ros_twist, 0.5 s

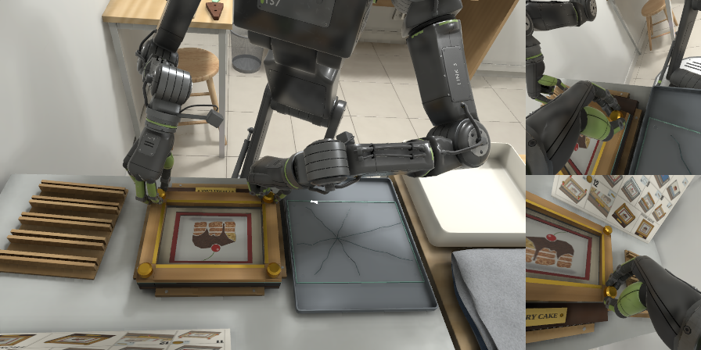R 465 -122 856, 0 0 -100, 100 1 0, 17, tips 14 31 124, 24 62 125, 7 63 125, -10 41 57, -21 40 52. L 367 86 855, 0 -1 -100, 32 95 -1, 13, tips 22 -34 123, 23 -62 125, 5 -62 124, -10 -41 58, -21 -40 52. Base. Camera 828 209 1452, -64 -20 -75, -39 92 9

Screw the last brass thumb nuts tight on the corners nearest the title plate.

right_twist: {linear: {x: 0.000, y: 0.000, z: 0.001}, angular: {x: 0.00, y: 0.00, z: 0.00}}
right_gripper: {position: 0.035}
right_thumb: {thumb_x: 0.000, thumb_y: -0.033, thumb_z: 0.005}
right_index: {index_x: 0.002, index_y: 0.028, index_z: 0.002}
right_middle: {middle_x: 0.000, middle_y: 0.029, middle_z: 0.002}
right_ring: {ring_x: 0.000, ring_y: -0.002, ring_z: 0.009}
right_little: {little_x: 0.001, little_y: -0.004, little_z: 0.006}
left_twist: {linear: {x: 0.000, y: -0.001, z: 0.000}, angular: {x: 0.00, y: 0.00, z: 0.00}}
left_gripper: {position: 0.033}
left_thumb: {thumb_x: -0.003, thumb_y: 0.047, thumb_z: 0.010}
left_index: {index_x: 0.002, index_y: -0.029, index_z: 0.004}
left_middle: {middle_x: 0.001, middle_y: -0.023, middle_z: 0.006}
left_ring: {ring_x: 0.000, ring_y: 0.000, ring_z: 0.005}
left_little: {little_x: 0.000, little_y: 0.004, little_z: 0.007}
cmd_vel: {linear: {x: 0.000, y: 0.000}, angular: {z: 0.000}}
